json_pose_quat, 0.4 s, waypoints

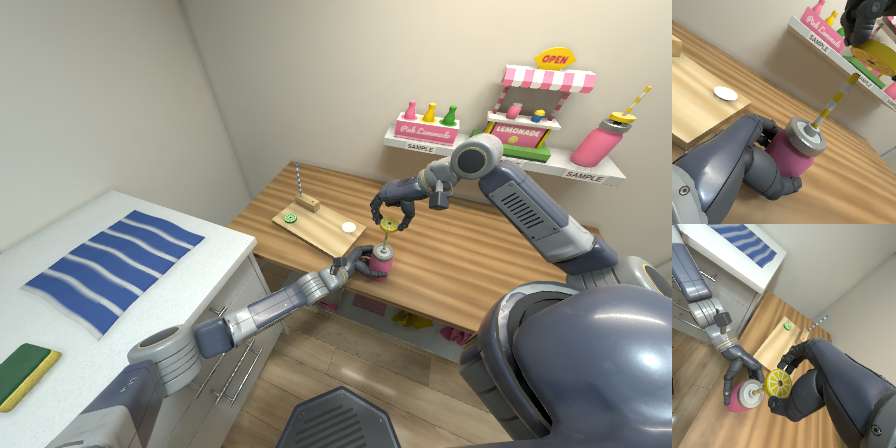R 434 -280 233, 0 1 -100, 76 65 0, 41, tips 16 17 124, 23 72 126, 6 73 125, -10 43 56, -22 41 51. L 425 -282 57, -30 -89 -35, -95 32 0, 57, tips 16 -11 124, 21 -82 125, 4 -84 125, -12 -83 122, -28 -80 109. Base. Head -19 47. Camera 109 -28 639, 65 -22 -73, -32 -95 0
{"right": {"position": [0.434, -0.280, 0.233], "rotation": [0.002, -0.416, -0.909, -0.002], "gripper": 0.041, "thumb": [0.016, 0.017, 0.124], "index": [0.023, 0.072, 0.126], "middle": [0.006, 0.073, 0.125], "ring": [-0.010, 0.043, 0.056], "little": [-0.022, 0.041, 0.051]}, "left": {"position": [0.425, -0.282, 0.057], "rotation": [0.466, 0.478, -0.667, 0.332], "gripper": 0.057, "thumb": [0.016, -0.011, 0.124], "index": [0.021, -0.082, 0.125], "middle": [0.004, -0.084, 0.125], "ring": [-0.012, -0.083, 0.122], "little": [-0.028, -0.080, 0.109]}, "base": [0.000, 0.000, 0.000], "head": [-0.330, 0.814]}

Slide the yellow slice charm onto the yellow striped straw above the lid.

{"right": {"position": [0.435, -0.280, 0.210], "rotation": [0.021, -0.416, -0.909, -0.009], "gripper": 0.026, "thumb": [0.016, 0.032, 0.121], "index": [0.022, 0.064, 0.124], "middle": [0.006, 0.065, 0.123], "ring": [-0.010, 0.044, 0.056], "little": [-0.021, 0.041, 0.052]}, "left": {"position": [0.425, -0.282, 0.056], "rotation": [0.466, 0.478, -0.666, 0.331], "gripper": 0.042, "thumb": [0.018, -0.052, 0.113], "index": [0.020, -0.061, 0.121], "middle": [0.005, -0.069, 0.122], "ring": [-0.012, -0.078, 0.121], "little": [-0.027, -0.079, 0.109]}, "base": [0.000, 0.000, 0.001]}
